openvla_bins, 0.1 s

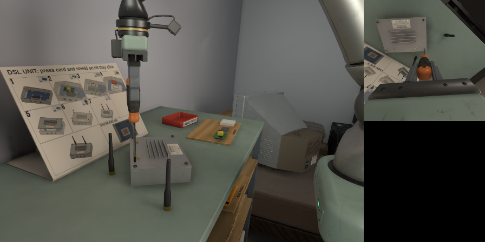R -107 -61 545, -5 96 27, 26 28 -93, 31. Base. Camera 322, 4 -96 -28

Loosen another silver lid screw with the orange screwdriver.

128 128 128 128 128 128 51 128 128 128
